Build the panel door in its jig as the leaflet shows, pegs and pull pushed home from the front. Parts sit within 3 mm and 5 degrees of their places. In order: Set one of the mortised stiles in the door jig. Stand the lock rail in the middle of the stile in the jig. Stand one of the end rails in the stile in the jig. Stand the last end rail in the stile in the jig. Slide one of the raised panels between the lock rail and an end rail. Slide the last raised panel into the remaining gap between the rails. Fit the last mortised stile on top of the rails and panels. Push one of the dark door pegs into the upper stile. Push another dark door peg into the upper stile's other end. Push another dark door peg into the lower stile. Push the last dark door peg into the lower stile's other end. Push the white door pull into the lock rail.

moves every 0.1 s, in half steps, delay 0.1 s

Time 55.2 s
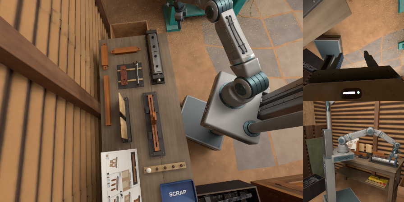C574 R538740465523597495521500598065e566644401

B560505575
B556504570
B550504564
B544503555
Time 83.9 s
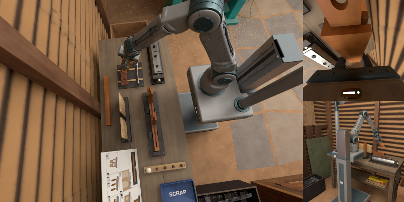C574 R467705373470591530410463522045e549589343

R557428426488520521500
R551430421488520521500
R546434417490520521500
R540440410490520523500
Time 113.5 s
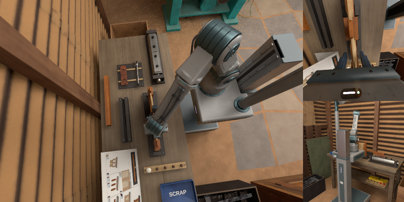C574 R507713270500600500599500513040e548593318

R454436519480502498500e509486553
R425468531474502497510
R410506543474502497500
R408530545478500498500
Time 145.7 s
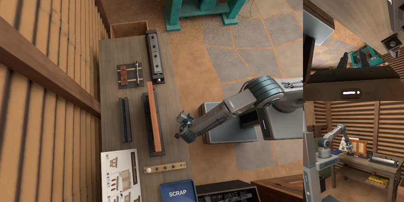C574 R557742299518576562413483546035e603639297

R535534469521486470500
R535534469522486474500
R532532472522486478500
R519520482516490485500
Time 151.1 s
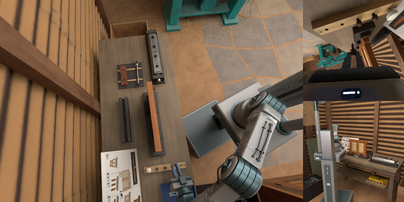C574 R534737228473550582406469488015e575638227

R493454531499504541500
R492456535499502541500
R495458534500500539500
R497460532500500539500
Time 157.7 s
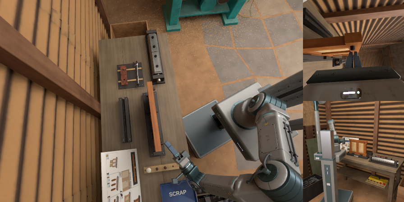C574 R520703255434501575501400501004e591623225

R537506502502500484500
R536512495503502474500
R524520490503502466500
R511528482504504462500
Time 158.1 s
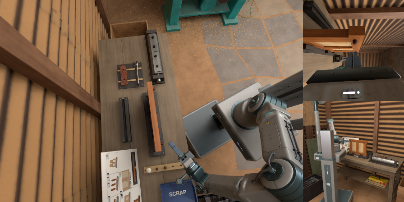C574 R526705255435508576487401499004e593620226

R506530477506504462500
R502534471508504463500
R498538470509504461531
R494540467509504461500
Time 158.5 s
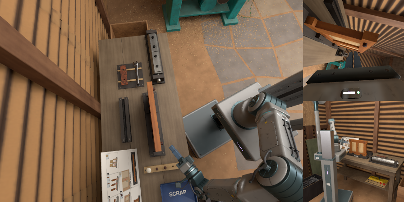C574 R527713249442523578457410495004e590620228

R495542465508504463500
R495544464506502462500
R495544464506502462500
R495544464504500462500
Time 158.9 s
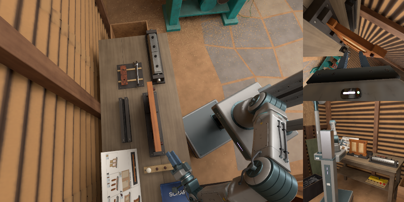C574 R526721242450532580437423491035e586625227

R497544464504498462500
R498544462502498461500
R497546464502498461500
R497548464502498461500e464542503
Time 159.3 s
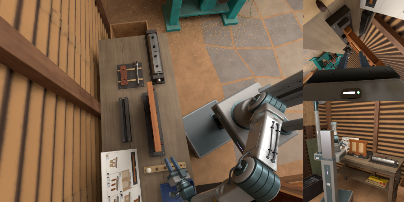C574 R525730234460542581418443489035e580632227

R498548462502496463500e466544503
R498548460500496463500
R498548460500496461500
R498548460502498461500
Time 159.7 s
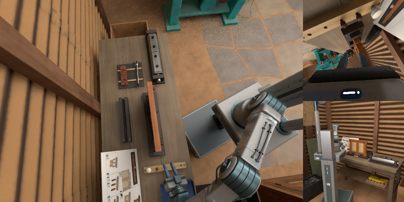C574 R525741225472552581405471486035e571644227

R496548462502498463500
R497544466503500468500
R498538470504502472500
R497526481503502480500
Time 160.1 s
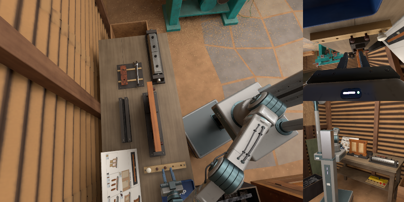C574 R525750218485555582401495485035e567659225

R499516489501500488500
R501506496501500496500
hold
hold
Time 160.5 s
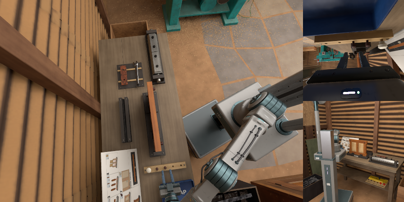C574 R525752216488554583401500486035e567663225

hold
hold
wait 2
R496510515
R493522527
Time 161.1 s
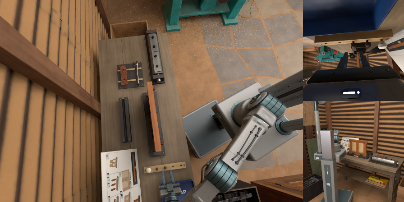C574 R524753217488554583401500486035e567663225

R491528526500502500500
R496526515
R498522506
R499518502
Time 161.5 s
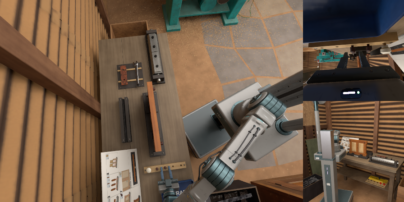C574 R523758221489554583401500486035e565666226

R500510500
hold
hold
R499500502498500499466
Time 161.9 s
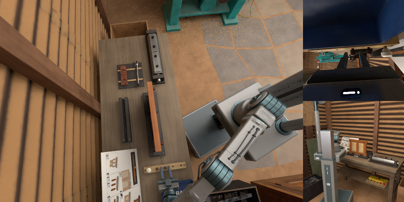C574 R523759221489554583401500486035e565668226

hold
R500500500500500500500
hold
hold
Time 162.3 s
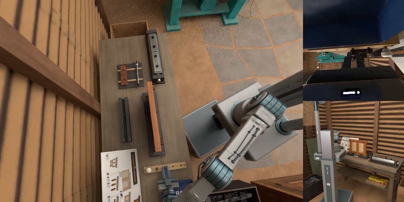C574 R523760221489555583401500486015e565667226

hold
R499468502
R501438502498500501500
R514424518490500508500
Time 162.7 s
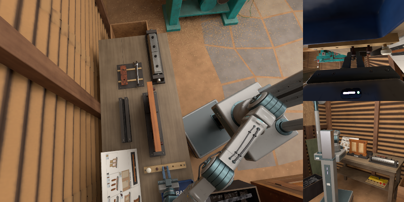C574 R523756221488555583401500486015e565666226

R529432539483500516500e506372537
R539440561479506523500
R543450576478510527500
R542458590476514527500
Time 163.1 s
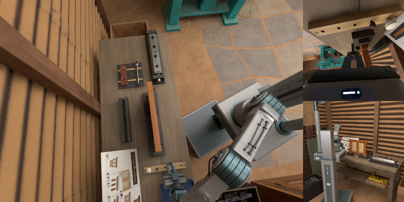C574 R529742230483563576402486489015e567641233

R538464595475516524500
R530472604475518522500
R523478606476518520500
R516484608474518518500
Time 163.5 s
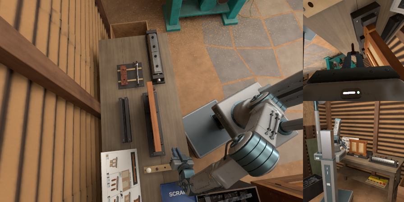C574 R536736250478572566405468504015e573619245

R512488609473520515500
R505494609471522515500
R500498608471522515500
R494504606472524513500
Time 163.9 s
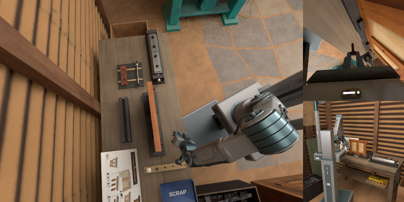C574 R538733273478582554412460525015e577605259

R490508603472524511500
R486512598473526509500
R483516593473526509500e483494562
R480520588475526510500e477502560
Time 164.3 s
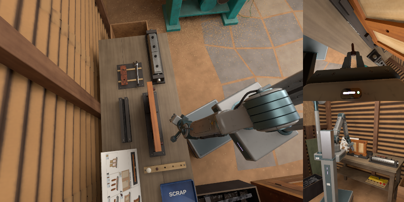C574 R535735293480589540422461548015e578600272

R477524585475528510500e473510553
R475526578474528512500e470518542
R474528572476528512500e466526520
R478528556480526511500e463540461
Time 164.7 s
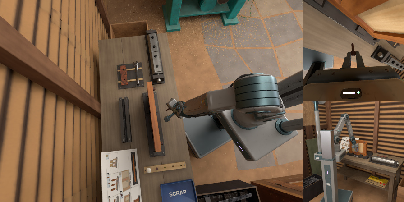C574 R530741310480594527436467569015e572602283

R478524544487522511500e461550429
R478522534491520512500e463552438
R476526535491522518500
R473534538489524524500
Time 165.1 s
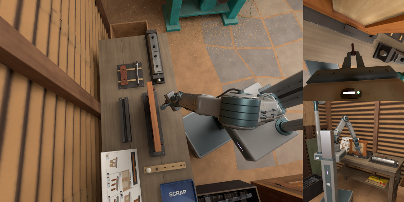C574 R526746320476595521451470582015e564611275

R473534530493522531500
R475532524501518535500
R479528517506514537500
R482524514511512536500
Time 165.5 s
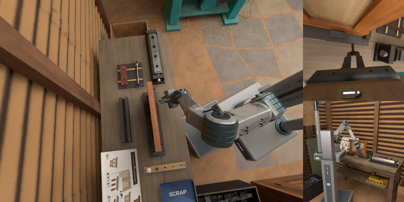C574 R520753326459588522471464589015e555628263

R487518511512510532500
R490512508513506526500
R493506504509504519500
R497504503507502512500
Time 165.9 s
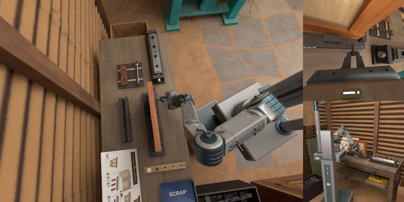C574 R517756328442574532486451586015e553650247

hold
hold
hold
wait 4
R486498496498504501509
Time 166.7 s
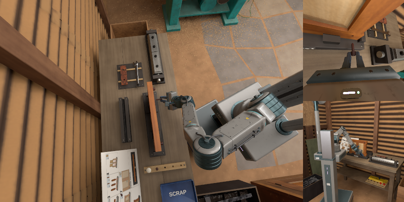C574 R517756328440573534487450585015e553653245

R475494493
R475494493498504499500
R482498497
R486500498
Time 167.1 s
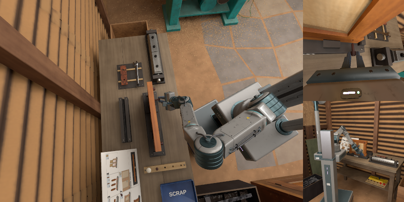C574 R513755327441573534489451586016e554650246

R484500498500500500509
R484500498
R482500499
R478500498e501504496
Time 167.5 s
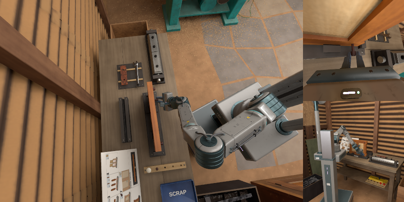C574 R510756327441573534490451586016e553649247

R476498498e501504496
R478498496e500502500
R482500497e499498504
Re499500502
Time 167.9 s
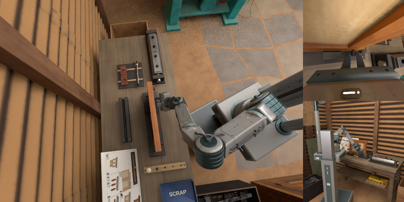C574 R506755326441573534489451586016e553650246

R496500499
hold
hold
R498500499499500502512
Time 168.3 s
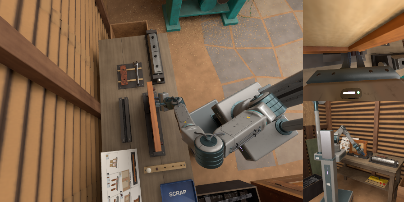C574 R505755326441573534489451586016e553649247

hold
hold
hold
R508500500
R524500502
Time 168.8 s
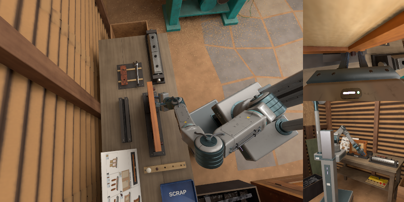C574 R505755326441573534490451587028e553650246

R530500504
hold
R506500502
hold
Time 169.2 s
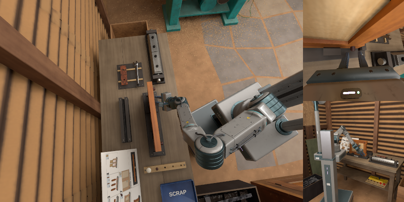C574 R509755326440573534490451587028e554650246

R502500501500500500479
R500500500
hold
hold
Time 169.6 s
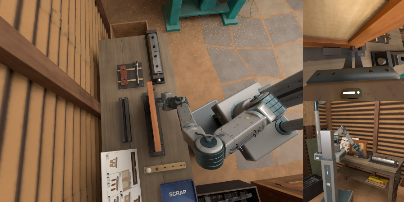C574 R509755326440573534490451587003e554650246

R496500499
R490500499
R488500499
R492500500
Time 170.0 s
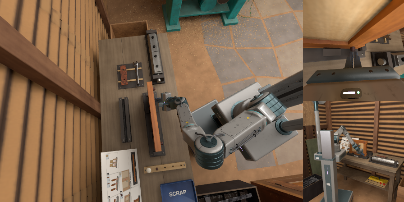C574 R508755326441573534490451586004e554650246

R494500498
R499500498
R501500498
hold
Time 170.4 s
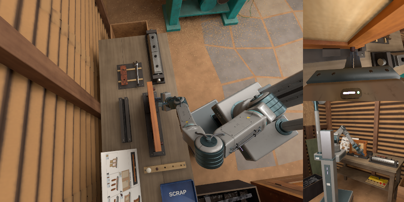C574 R508755326441573534490451587004e554650246

hold
R520500501506494493500
R540500498511490489500
R544498485519484484500
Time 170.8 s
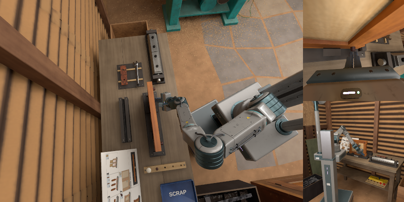C574 R511756327442574535486449585004e555651244

R533498472524478482500
R522496456526476480500
R519494447526476480531
R515490438528476483500
